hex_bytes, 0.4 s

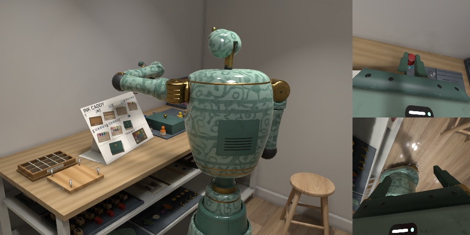R 425 883 1766, 0 100 0, 99 0 12, 110. L -235 454 1921, -62 59 52, 64 -1 77, 17. Base. Camera 1573, 1 32 95, 100 -2 0

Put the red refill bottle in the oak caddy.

8008008008008008000009B836F8588778807A0FFF800800800
